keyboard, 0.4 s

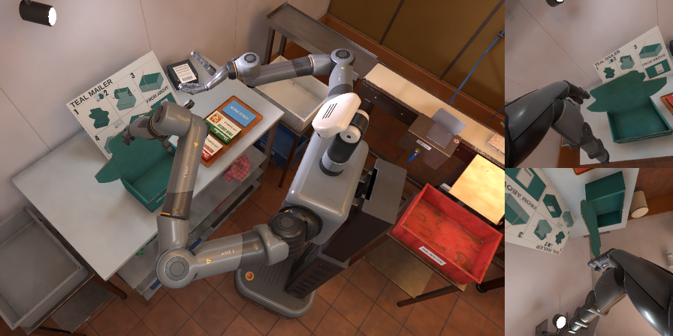R -147 874 880, -93 -36 10, -34 70 -63, 96, tips 17 -13 122, 29 106 123, 6 107 125, -18 107 121. L -226 857 564, 0 100 0, 91 0 -40, 96, tips 17 13 122, 29 -106 123, 6 -107 125, -18 -107 121. Base. Camera 2156, 8 87 49, 100 -9 0

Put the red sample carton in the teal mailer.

R> d51 f147 w68 k41 e28 l20
